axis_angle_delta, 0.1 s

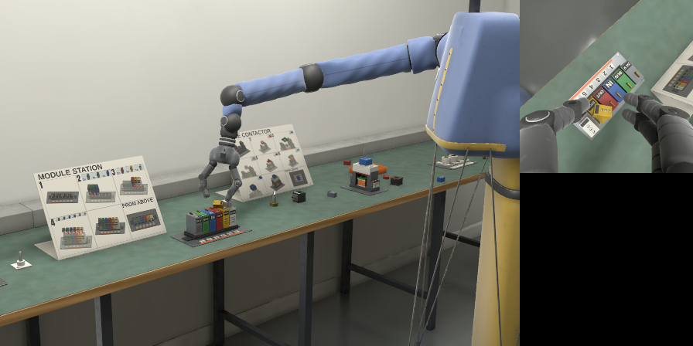R 954 144 146, 16 28 -95, 99 -9 14, 56, tips 0 -40 177, 15 38 178, -15 38 178. Base. Camera 690 2529 853, 5 -97 -25, -100 -5 1

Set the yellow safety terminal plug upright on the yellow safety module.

position: 0.1 0.4 -0.2; rotation: -0.55 0.43 0.72 6.7; gripper: 5.6; thumb: 0.0 0.0 0.0; index: 0.0 0.0 0.0; middle: 0.0 0.0 0.0
